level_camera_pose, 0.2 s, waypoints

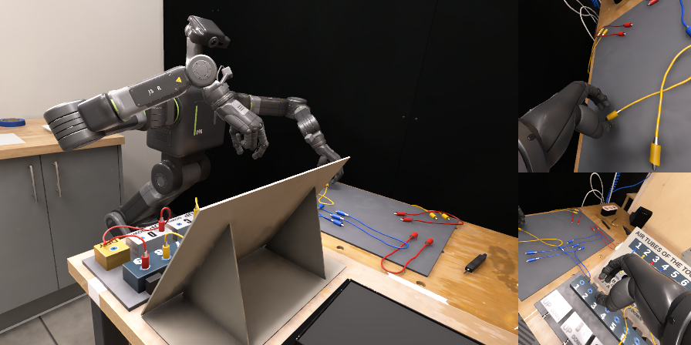R -11 203 781, 8 96 25, 95 0 -32, 28, tips 15 25 124, 23 69 125, 6 69 125, -10 40 66, -22 39 59. L 306 391 1161, 0 100 0, -96 0 28, 28, tips 15 -26 124, 23 -68 126, 6 -68 126, -10 -40 66, -21 -39 60. Base. Camera 1292, 3 32 95, 100 -8 0
R497551445508596525595500468028t500500500i500500500m500500500r500500500l500500500 L576598540500600500404500528028t500500500i500500500m500500500r500500500l500500500 B500500500

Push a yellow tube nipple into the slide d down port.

L576602540500600500404500528028
